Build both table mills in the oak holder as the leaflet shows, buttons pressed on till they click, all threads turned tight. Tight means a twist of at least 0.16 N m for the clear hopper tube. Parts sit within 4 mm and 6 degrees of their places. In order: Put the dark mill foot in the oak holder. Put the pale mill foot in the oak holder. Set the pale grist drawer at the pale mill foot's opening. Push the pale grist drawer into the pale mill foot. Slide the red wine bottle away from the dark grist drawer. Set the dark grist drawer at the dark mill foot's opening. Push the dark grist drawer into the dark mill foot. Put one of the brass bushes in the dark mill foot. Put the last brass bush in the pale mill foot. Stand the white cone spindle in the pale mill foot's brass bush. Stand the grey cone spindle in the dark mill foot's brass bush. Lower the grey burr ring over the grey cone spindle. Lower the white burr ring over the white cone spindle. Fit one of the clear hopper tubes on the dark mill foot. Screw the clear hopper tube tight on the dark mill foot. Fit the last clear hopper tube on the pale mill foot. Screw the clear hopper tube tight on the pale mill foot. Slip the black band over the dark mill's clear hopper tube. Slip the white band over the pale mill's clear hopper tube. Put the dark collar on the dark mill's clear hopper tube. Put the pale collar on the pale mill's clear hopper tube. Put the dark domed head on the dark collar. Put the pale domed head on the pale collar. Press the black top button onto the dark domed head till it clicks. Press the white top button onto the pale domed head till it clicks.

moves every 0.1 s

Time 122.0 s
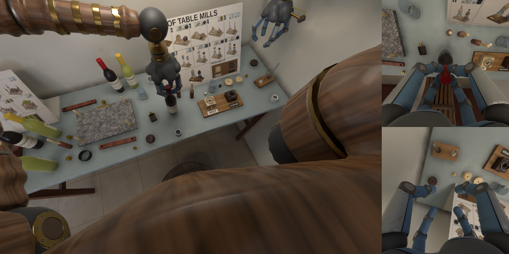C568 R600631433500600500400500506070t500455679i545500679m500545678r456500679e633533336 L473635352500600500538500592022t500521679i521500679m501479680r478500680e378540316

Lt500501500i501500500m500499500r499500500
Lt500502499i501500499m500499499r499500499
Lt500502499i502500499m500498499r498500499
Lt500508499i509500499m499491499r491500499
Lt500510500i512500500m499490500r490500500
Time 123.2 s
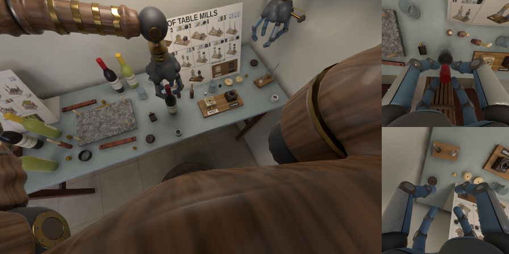C568 R600631433500600500400500506070t500455679i545500679m500545678r456500679e633533336 L473634352500600500538500592046t500533679i533500679m500467679r468500679e378539316

L499477498t500512500i512500500m500488500r488500500e501486497
L498475497e499487496
L493483497t500503500r496500500
L486495494
L477504491500499500500
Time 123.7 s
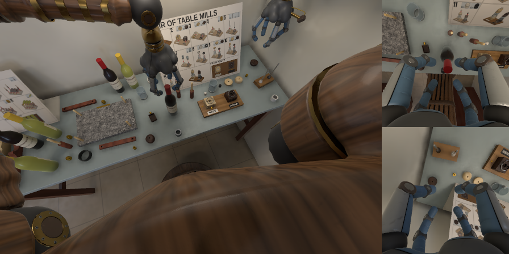C568 R600631433500600500400500506070t500455679i545500679m500545678r456500679e633533336 L470625351500600500538500592070t500545679i545500679m500455679r456500679e375533312

L470509488e477504484
L468518488500499499500e478508484
L470526491500498500500e478514486
L472535496500498500500e484520491
L474541500500498500500e487525494
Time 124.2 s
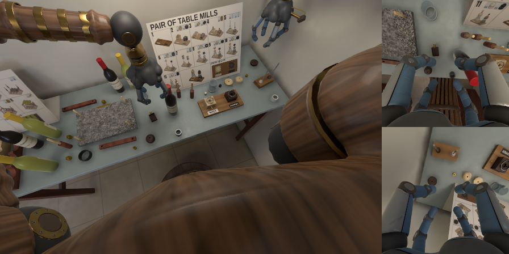C568 R600631433500600500400500506070t500455679i545500679m500545678r456500679e633533337 L456635347500600500536499593070t500545679i545500679m500455679r455500679e363539304

L476544502500498500500e488527495
L477545503500498500500e492527497
L478546503501498500500e493528497
L480546503501498500500e495530498
L484543502501498500500e498528500
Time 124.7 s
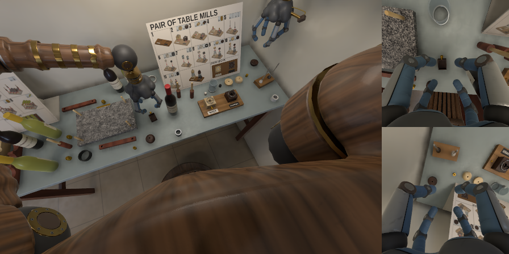C568 R600631433500600500400500506070t500455679i545500679m500545678r456500679e633533336 L444660349500600500532500595070t500545679i545500679m500455679r455500679e358554301

L488538501501498501500
L493529500
L497521499501499500500
L499509499
L499502498
